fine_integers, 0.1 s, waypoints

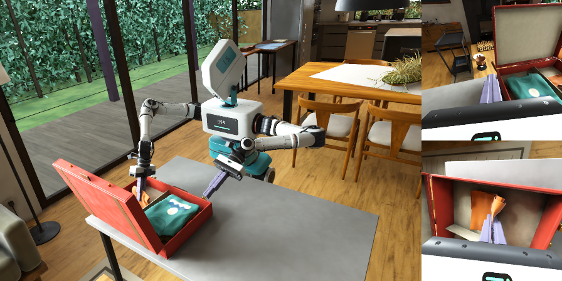R 638 -174 812, 38 4 -92, -92 1 -38, 4. L 630 253 996, 87 -19 -46, -16 -98 10, 0. Base. Camera 1317 820 1672, -71 -55 -45, -58 81 -7
63764,-17445,81172,-19856,19902,-3520,383,62970,25252,99612,25455,-1299,15359,0,0,0,0

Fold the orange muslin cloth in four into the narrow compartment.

63538,-17467,80935,-19929,20025,-3468,379,62951,25232,99625,25452,-1299,15358,200,55,5,-3
